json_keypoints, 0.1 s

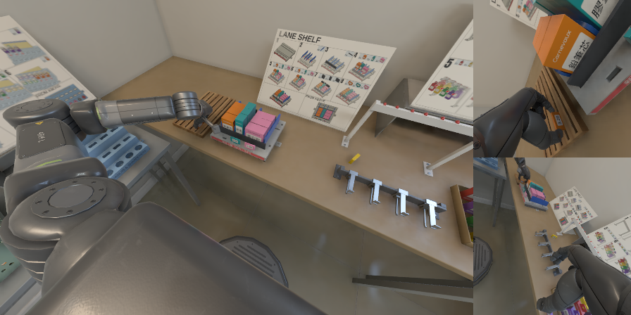R 294 -402 210, 0 0 -100, 71 70 1, 79, tips 15 0 124, 24 94 126, 6 94 125, -10 40 66, -21 39 60. L 445 430 41, 0 48 -88, -100 1 0, 22, tips 15 -20 124, 15 -71 126, 6 -43 72, -10 -40 64, -21 -39 58. Base. Head 29 52. Camera 84 36 499, 49 30 -82, 49 -87 -3
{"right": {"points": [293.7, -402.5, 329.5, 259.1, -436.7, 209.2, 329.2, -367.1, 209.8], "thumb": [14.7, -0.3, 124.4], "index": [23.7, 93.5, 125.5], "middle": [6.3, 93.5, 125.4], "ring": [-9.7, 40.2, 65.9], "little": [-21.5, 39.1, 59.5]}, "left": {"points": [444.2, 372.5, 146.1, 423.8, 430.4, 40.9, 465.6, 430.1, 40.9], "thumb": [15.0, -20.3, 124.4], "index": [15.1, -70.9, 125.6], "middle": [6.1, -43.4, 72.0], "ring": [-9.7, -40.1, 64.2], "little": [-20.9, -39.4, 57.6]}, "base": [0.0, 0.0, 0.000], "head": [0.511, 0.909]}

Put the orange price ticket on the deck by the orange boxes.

{"right": {"points": [293.4, -402.5, 329.6, 258.8, -436.9, 209.2, 329.2, -367.0, 209.9], "thumb": [14.7, -0.1, 124.4], "index": [23.6, 93.4, 125.5], "middle": [6.3, 93.7, 125.4], "ring": [-9.7, 40.2, 65.8], "little": [-21.0, 39.1, 59.0]}, "left": {"points": [444.3, 372.7, 146.6, 431.5, 430.6, 41.3, 458.3, 430.3, 41.4], "thumb": [16.1, -32.5, 121.9], "index": [16.1, -59.5, 123.0], "middle": [6.1, -43.4, 69.1], "ring": [-9.7, -40.1, 61.3], "little": [-20.6, -39.4, 56.4]}, "base": [0.1, 0.0, 0.000]}
